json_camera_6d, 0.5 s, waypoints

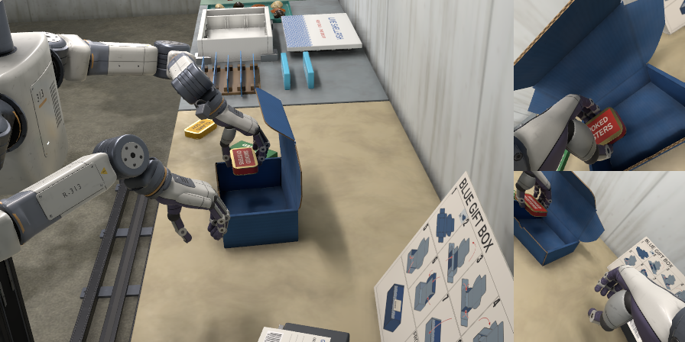R -104 110 1216, 12 86 50, 93 -28 25, 32, tips 15 23 124, 21 71 125, 4 71 125, -12 71 121, -27 73 109. L -29 -25 1571, 4 88 48, -99 9 -7, 53, tips 15 -13 124, 21 -81 125, 4 -81 125, -12 -81 122, -27 -77 109. Base. Camera 843, -4 -88 -48
{"right": {"position": [-0.104, 0.110, 1.216], "rotation": [-0.357, -0.433, 0.828, 0.926, -0.282, 0.252], "gripper": 0.032, "thumb": [0.015, 0.023, 0.124], "index": [0.021, 0.071, 0.125], "middle": [0.004, 0.071, 0.125], "ring": [-0.012, 0.071, 0.121], "little": [-0.027, 0.073, 0.109]}, "left": {"position": [-0.029, -0.025, 1.571], "rotation": [0.100, 0.475, -0.874, -0.994, 0.086, -0.067], "gripper": 0.053, "thumb": [0.015, -0.013, 0.124], "index": [0.021, -0.081, 0.125], "middle": [0.004, -0.081, 0.125], "ring": [-0.012, -0.081, 0.122], "little": [-0.027, -0.077, 0.109]}, "base": [0.000, 0.000, 0.000]}

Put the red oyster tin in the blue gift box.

{"right": {"position": [-0.104, 0.109, 1.216], "rotation": [-0.357, -0.433, 0.827, 0.926, -0.282, 0.252], "gripper": 0.032, "thumb": [0.015, 0.024, 0.124], "index": [0.021, 0.071, 0.125], "middle": [0.004, 0.070, 0.125], "ring": [-0.012, 0.071, 0.121], "little": [-0.027, 0.073, 0.109]}, "left": {"position": [-0.017, -0.019, 1.566], "rotation": [0.106, 0.473, -0.875, -0.993, 0.089, -0.072], "gripper": 0.038, "thumb": [0.016, -0.031, 0.121], "index": [0.021, -0.071, 0.124], "middle": [0.004, -0.074, 0.124], "ring": [-0.013, -0.079, 0.122], "little": [-0.027, -0.077, 0.109]}, "base": [0.000, -0.001, 0.000]}
